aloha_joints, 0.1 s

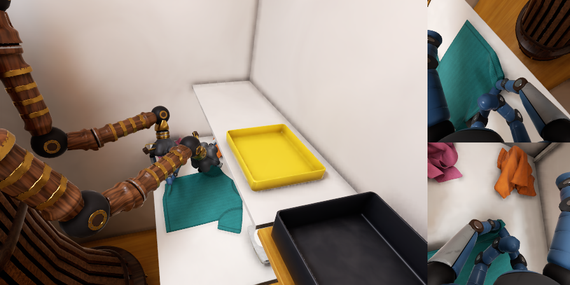R joints 4 17 -44 75 13 -47 89, 714 140 859, 50 41 -77, 63 -77 0, 2, tips 0 -10 179, 140 0 161, 0 11 179, 26 0 113. L joints 85 -13 -68 97 17 -104 -20, 495 128 843, -5 -52 -86, -99 10 0, 0, tips 0 5 175, 139 0 161, -5 -14 181, 26 0 113. Torso joints 577. Camera 395 -660 1615, 30 75 -59, 94 -35 3
[1.481, -0.229, -1.179, 1.690, 0.297, -1.807, -0.350, 0.00, 0.000, 0.005, 0.175, 0.139, 0.000, 0.161, -0.005, -0.014, 0.181, 0.026, 0.000, 0.113, 0.067, 0.301, -0.766, 1.306, 0.220, -0.825, 1.546, 0.01, 0.000, -0.010, 0.179, 0.140, 0.000, 0.161, 0.000, 0.011, 0.179, 0.026, 0.000, 0.113, 0.577]

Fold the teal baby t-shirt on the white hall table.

[1.429, -0.254, -1.166, 1.741, 0.223, -1.809, -0.320, 0.00, 0.000, 0.003, 0.174, 0.140, 0.000, 0.160, -0.005, -0.010, 0.178, 0.025, 0.000, 0.113, 0.103, 0.278, -0.760, 1.364, 0.229, -0.867, 1.506, 0.00, 0.000, -0.004, 0.175, 0.140, 0.000, 0.160, 0.000, 0.005, 0.176, 0.026, 0.000, 0.114, 0.577]
